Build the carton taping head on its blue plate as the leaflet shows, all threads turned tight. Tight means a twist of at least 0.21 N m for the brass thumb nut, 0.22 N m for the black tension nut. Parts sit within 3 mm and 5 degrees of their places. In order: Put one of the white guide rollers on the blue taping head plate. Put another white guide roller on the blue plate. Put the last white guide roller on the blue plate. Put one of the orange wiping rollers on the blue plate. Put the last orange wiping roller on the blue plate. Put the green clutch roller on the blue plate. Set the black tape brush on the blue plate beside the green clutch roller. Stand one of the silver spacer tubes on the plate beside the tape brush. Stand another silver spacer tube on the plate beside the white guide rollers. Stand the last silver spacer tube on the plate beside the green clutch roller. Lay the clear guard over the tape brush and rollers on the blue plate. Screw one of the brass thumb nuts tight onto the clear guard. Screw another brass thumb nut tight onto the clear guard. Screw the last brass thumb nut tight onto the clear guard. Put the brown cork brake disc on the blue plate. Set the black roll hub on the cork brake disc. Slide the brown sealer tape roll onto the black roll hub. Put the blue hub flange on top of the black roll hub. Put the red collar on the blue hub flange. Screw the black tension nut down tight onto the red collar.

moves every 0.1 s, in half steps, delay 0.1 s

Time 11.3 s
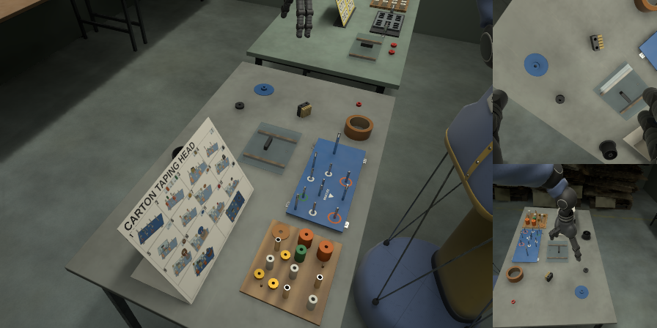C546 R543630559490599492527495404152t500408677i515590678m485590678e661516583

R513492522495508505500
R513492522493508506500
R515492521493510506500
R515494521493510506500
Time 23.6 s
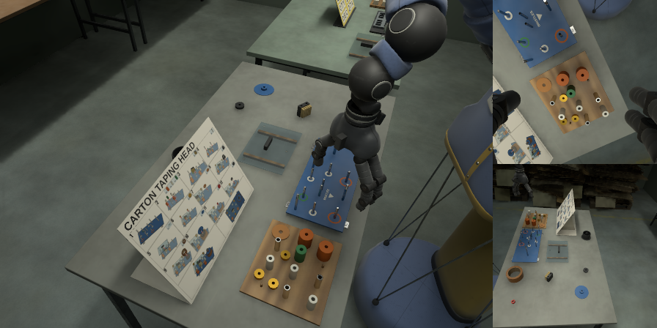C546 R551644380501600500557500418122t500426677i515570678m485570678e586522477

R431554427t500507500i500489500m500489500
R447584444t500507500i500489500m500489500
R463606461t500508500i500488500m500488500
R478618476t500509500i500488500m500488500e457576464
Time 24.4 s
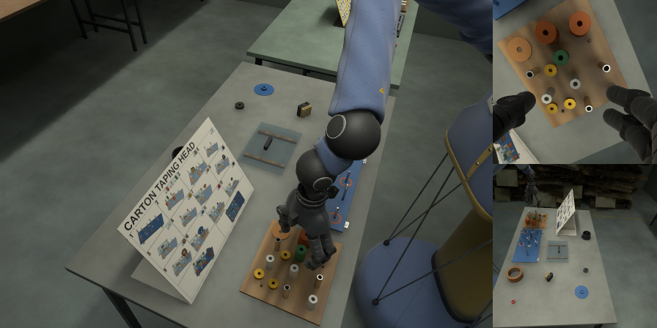C546 R533684363500600501556500417076t500444677i515543678m485543678e571550455

R502556500t500511500i500488500m500488500e480540494
R504532499t500512500i500487500m500487500e487528497
R504518501t500512500i500489500m500489500e491520498
R502506502t500512500i500494500m500494500e496510499
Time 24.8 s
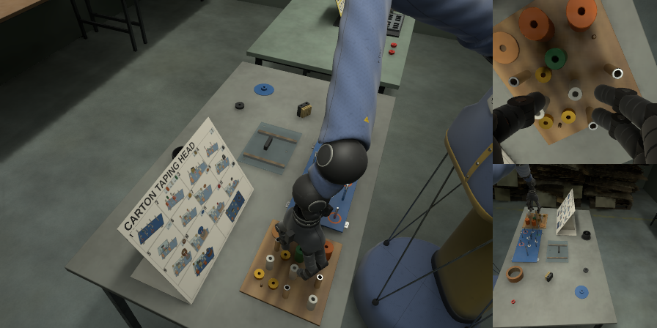C546 R533695362500600500556500417048t500457677i515528678m485528678e569556453

Rt500513500i500496500m500496500e498506498
R502498500t500513500
Rt500503499i500496499m500496499
R502498500t500508497i500492498m500492498
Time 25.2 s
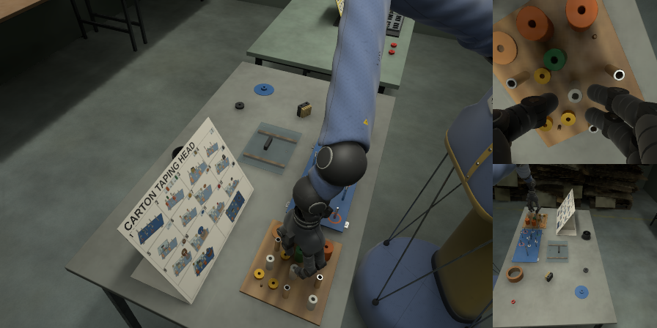C546 R533696362500600500556500417028t500473677i515523678m485523678e568556454

Rt500503500i500500499m500500499
R502498502i500502500m500502500
Ri500504501m500504501
hold
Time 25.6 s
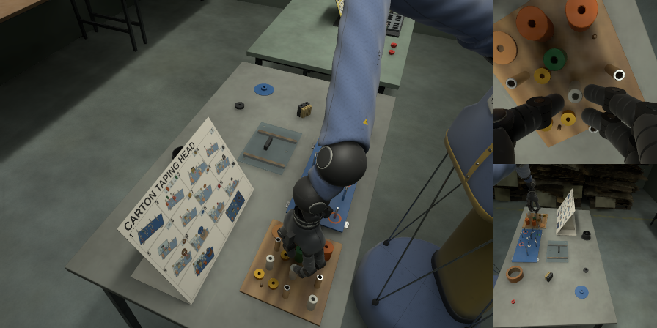C546 R533696362500600500556500417023t500476677i515521677m485521677e568556454

hold
R498510498e487528505
R494524499e475552508
R494538499e478550503
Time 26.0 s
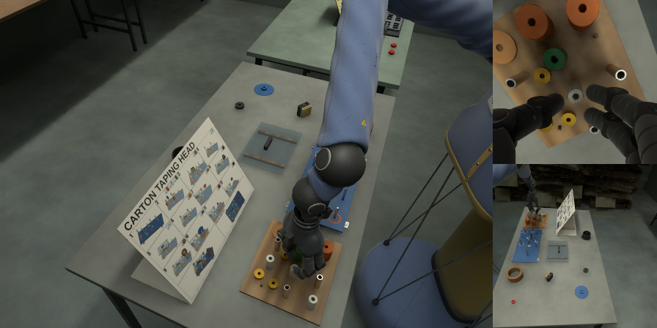C546 R532699362500600500556500417024t500476677i515522678m485522678e566561455

R498540498500500500500e487538495
R504532499e492526493
R504518499
hold
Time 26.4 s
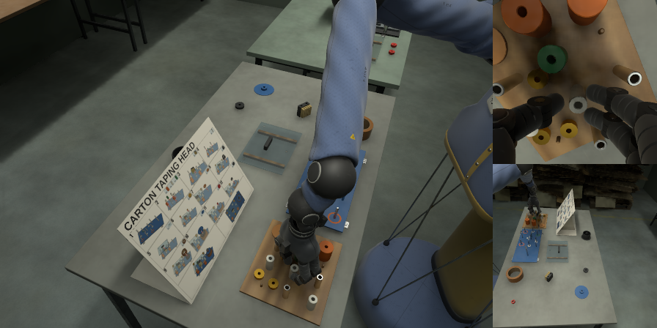C546 R532706362500600500556500417024t500476677i515522678m485522678e564567454

hold
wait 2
R502498500t500505500i500496500m500496500
Rt500506500i500495500m500495500
Rt500506500i500495500m500495500
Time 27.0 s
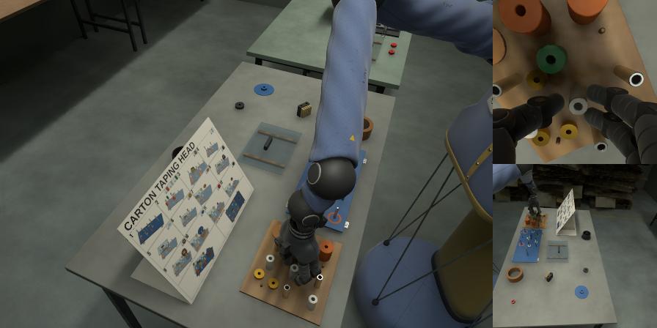C546 R532706362500600500556500417020t500478677i515521678m485521678e564567454

R502496502t500506500i500495500m500495500
R502486502t500506500i500495500m500495500
R502472502t500501500i500499500m500498500
R503446505t500504498i500497499m500498499
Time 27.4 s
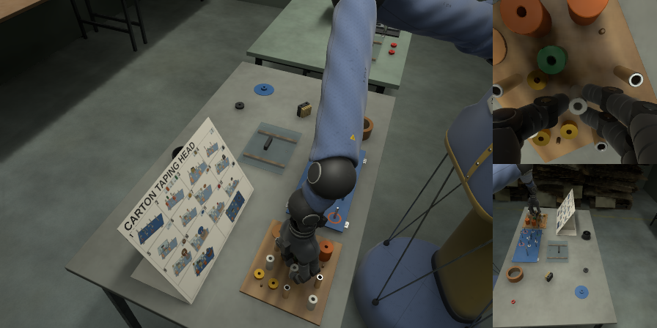C546 R532704363500600500556500417011t500483678i515517679m485517679e564565455

R507426515t500507497i500495498m500496498
R520420545t500509496i500494497m500494497e513442552
R531426575e513438579
R540446598t500509497i500493498m500493498e509450598
